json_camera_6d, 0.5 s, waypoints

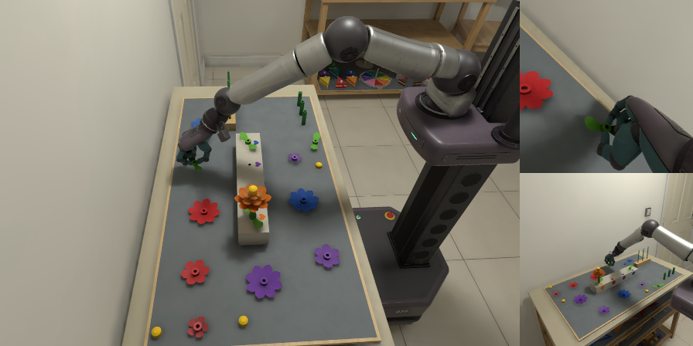R -202 -28 1098, -2 70 72, -97 15 -18, 5, tips 18 33 106, 18 60 108, 6 44 67, -10 41 60, -22 40 54. Base. Camera 819, 2 -70 -72
{"arm": {"position": [-0.202, -0.028, 1.098], "rotation": [0.229, 0.700, -0.676, -0.973, 0.148, -0.177], "gripper": 0.005, "thumb": [0.018, 0.033, 0.106], "index": [0.018, 0.060, 0.108], "middle": [0.006, 0.044, 0.067], "ring": [-0.010, 0.041, 0.060], "little": [-0.022, 0.040, 0.054]}, "base": [0.000, 0.000, 0.000]}

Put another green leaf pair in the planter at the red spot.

{"arm": {"position": [-0.067, 0.013, 1.003], "rotation": [0.219, 0.701, -0.679, -0.976, 0.146, -0.165], "gripper": 0.001, "thumb": [0.018, 0.035, 0.105], "index": [0.019, 0.058, 0.107], "middle": [0.006, 0.044, 0.067], "ring": [-0.010, 0.042, 0.060], "little": [-0.021, 0.040, 0.054]}, "base": [0.000, 0.000, 0.000]}
